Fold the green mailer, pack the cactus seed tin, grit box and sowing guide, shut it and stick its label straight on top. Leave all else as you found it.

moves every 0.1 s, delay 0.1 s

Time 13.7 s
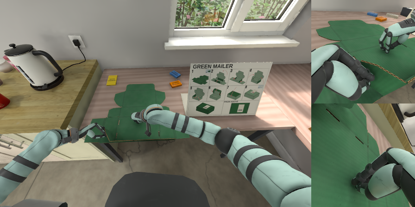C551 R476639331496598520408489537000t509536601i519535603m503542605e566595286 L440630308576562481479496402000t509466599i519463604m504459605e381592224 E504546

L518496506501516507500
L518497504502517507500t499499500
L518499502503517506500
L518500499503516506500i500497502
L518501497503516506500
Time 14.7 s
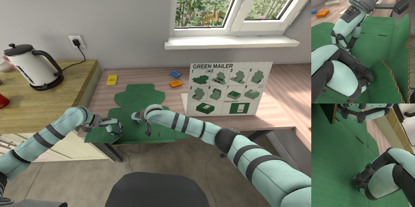C551 R475639331496598520408489537000t509536601i519536603m503542605e566595285 L457631307536581453427493432000t508465600i518461604m503458605e383591252 E504546

L507497494502508502500t499499500
L500479503
L495466510e493484511
L494461512m500502499e493482513
L495466510500500500500t499507502i500498501m500501500
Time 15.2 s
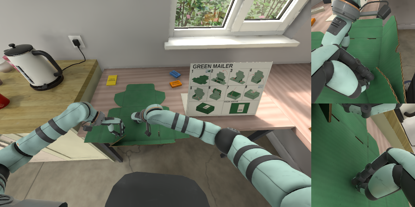C551 R475639331496598520408489537000t509536601i519536603m503542605e566595285 L459627306527584453419493442000t508465600i518461604m503458605e383588257 E504546

L497482505
Rt500499500 Lt499506501
L501499499t500503501
Lt502501501
Lm500499500
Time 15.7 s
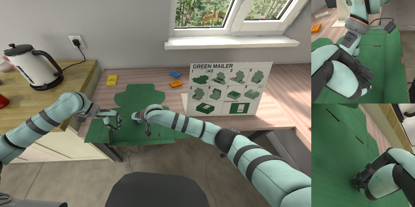C551 R475639331496598520408489537000t509536601i519536603m503542605e566595285 L457616309527584453419493442000t507471602i518459605m503459605e381583260 E504546

L501499500t502499501
Lt502499501
L501500500t502499501
Lt502498501
L500499500t501497501
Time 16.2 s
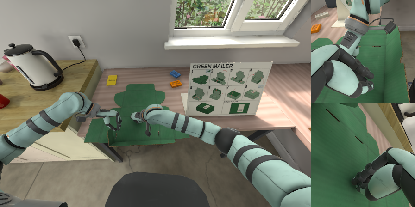C551 R475639331496598520408489537000t509535601i519536603m503542605e566595285 L457617309527584453419493442000t510471604i518459605m503458605e381583260 E504546

Lt501496500
R503504500 L500499500t501496500
R503497500 L495499505500497500500t501495500
R503488499 L488498510501494500500
R504487487499497503500 L479497517501489499500t502493498i499505498m500503499
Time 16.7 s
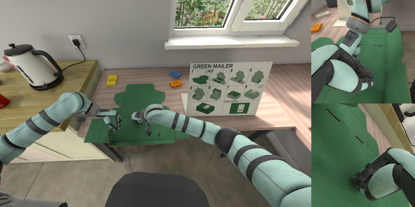C551 R476639330497598520408490537000t509535601i520538604m503542606e566595285 L456617310528584453420493440000t512467604i518458605m503458605e381583260 E504546

R508493471496493506500i500502500 L472497522501485498500t501496498i499504499m500502499
R510498463495491508500i499501500 L469500524501484498500t501497499i499503499
R511499462495490508500i499500500 L469503525501484499500t501497499
R511500462494490508500 L469508525501483499500
R510501463494491508500t499501500 L469511525500483499500
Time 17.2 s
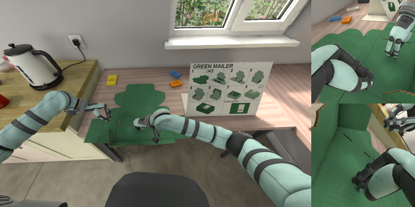C551 R479636316485598513405482527000t510535601i519539604m503542606e577597281 L441617323542583463438496422000t512466604i518459605m503459605e378581255 E504546

R506503475496494506500t499501501m500498499 L471513526500483499500
R503506490 L474514527501483499500e508513501
R502508498500499504500 L480515529502483499500
R502506499501500508500i499500500 L486516531501483499500
R503504499502500510500i499499500 L492516534501483499500
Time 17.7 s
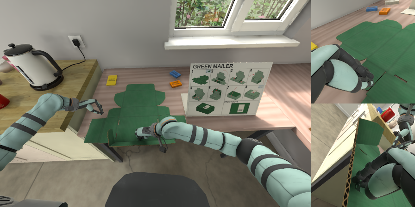C551 R481639306474596506406473519000t509536602i519540605m503542606e584600276 L426625338554582479466498406000t512466604i518459605m503459605e381586254 E504546

R503504498502500511500t501503499i499498499 L496516536501483499500
R502505498502500511500t502514495i498491496m501494497 L498517537501483499500i500502499
R502506498502500510500t504523489i498484492m501491495 L500517536501483499500
R501505499501500507500t505523488i498484491m501490494 L512512524501489495500
Rt505522488 L527506509501498489500
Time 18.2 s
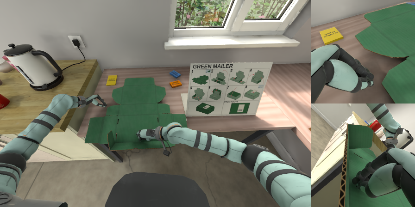C551 R481641306455589510413454518000t509539601i517537604m503542605e588602272 L423634359561580497496499400000t512466604i518460605m503459605e389592264 E504546

L533502502500503485500
Rt506521489 L533501501500504484500i501500500
Rt506521489i499488493 L529501502500504484500t501497498
Rm499489494 L524500503499505485500i500499500
Rt505515492i500492496m499491496 L519500503498506485500
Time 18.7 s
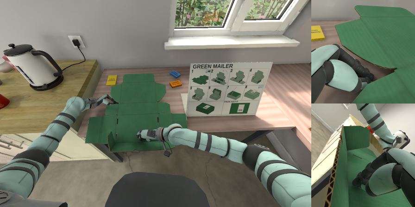C551 R481641306453588510414452518000t510541601i517535603m505543606e588601272 L439637362579561495494500400000t512467604i518460605m503459605e400600269 E504546

Rt504507496i501496499m498494498 L516500503498506485500t502489496i499505498m500503498
Rt503499499i502501501m497497499 L513499502499505487500t503478491i498512494m501506497
Rt503496500i502504501m499498499 L509499501500503491500t504472486i498516491m501508495
L505499500500502495500
Rt502497501i500503501 Lt506477488
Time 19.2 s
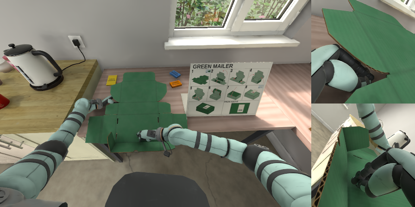C551 R481641306453588510414452518000t511539601i519537604m503544606e588601272 L447636363591539486484500401000t511462602i518462604m504459605e410601277 E504546

Ri501502501 Lt506478488
Lt505480489i499512493m500509495
Lt503487493i500508496m500506497
Rm500498499 Lt502495497i501502499m499503499
Lt502503500i503497501m499500500
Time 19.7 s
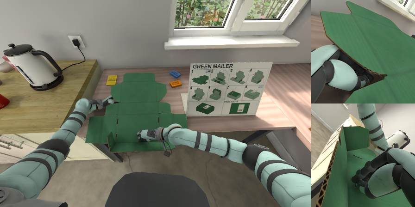C551 R481641306453588510414452518000t511537601i520540605m503543606e588601272 L447637363591537485483500401000t509461602i516463604m503458605e411601278 E504546

L501497499t503503500i504497502
Rm500498499
Li501499501
Rm501497499
hold
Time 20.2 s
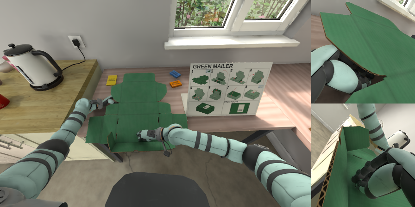C551 R481641306453588510414452518000t511537601i520540605m503543605e588601272 L447636363591538485483500401000t511464602i520459605m502458605e411601278 E504546

R500496499500501498500
R499488502501505493500 Lt500499500m501501500
R498482507502510490500 Li499500500
R497486511504513490500i499500500
R496492512505513490500
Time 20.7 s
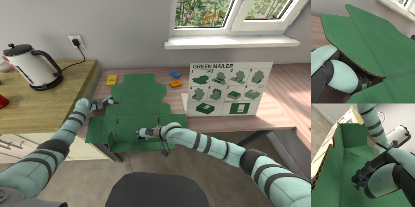C551 R481638307462591514412460523000t511537601i520540605m504542605e585606268 L447636363591538485483500401000t511464602i519459605m503458606e410601277 E504546

R496494513506513491500 Lt501499500
R496496514506513491500i500499500 Li500501499m500501499
R495497514506513491500
R495496514506513491500 Lm500502499
R495496514507513491500
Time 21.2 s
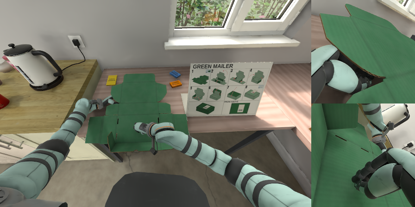C551 R479636316484594529414472542000t511536602i520541605m504542605e572613263 L447636363591538485483500401000t511465602i519460605m503458605e411601277 E504546

R496499511506511492500
R498505505
R500511501
R501513499 L501498499
R501512498 L502496498500501500500
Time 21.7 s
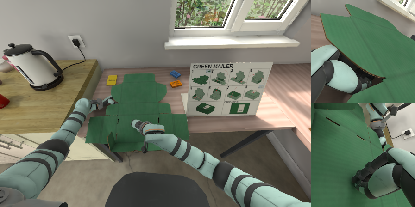C551 R478637321498593538418477552000t511536602i520540605m504542605e563614261 L448636363591537485483500401000t511465603i519461604m503459605e411601277 E504546

R501511498 L504491497500505499500
L505485494500509499500
L507478489500513500500t502491497i499504498m501503498
R502510499 L508473483499515500500t504481492i498511495m501507496
L507472478499514500500t505475487i498515491m501509494
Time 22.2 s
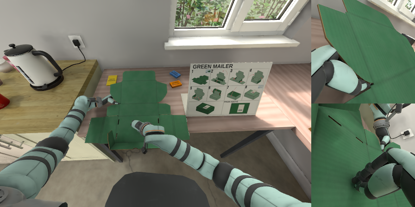C551 R477638321497592538418476552000t511535602i519538604m504542605e563615261 L449631360590536474472501404000t510464602i519461604m503459605e410599280 E504546

L505475475500512500500i498517490m501511494
Rt503509497i500498499m500497498 L504480471500509500500
Rt504519492i499491496m500493497 L504485468500505500500t507479489i498516490
Rt505525487i498487493m500491495 L504491465500503500500
Rt506523488i499487492 L503497464i498515491
